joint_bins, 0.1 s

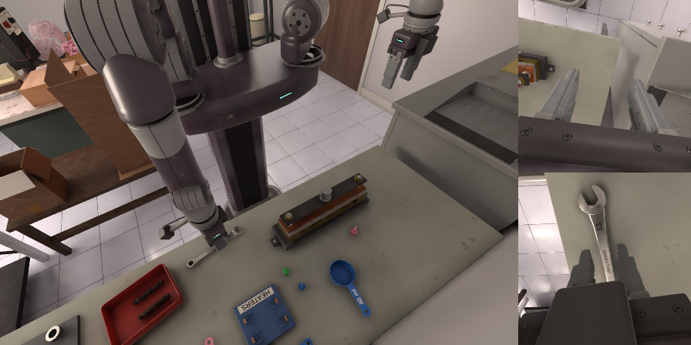R joints 15 21 69 87 1 3 -114, 317 -256 853, 0 0 -100, 99 14 0, 30. L joints 37 -2 24 124 0 34 -37, 271 349 1092, -1 -1 -100, -1 100 -1, 60. Torso joints 808. Base. Camera 632 -238 1436, -60 25 -76, 48 87 -9

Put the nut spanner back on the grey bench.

128 112 122 140 128 138 128 82 128 128 128 128 128 128 128 163 128 128 128 128
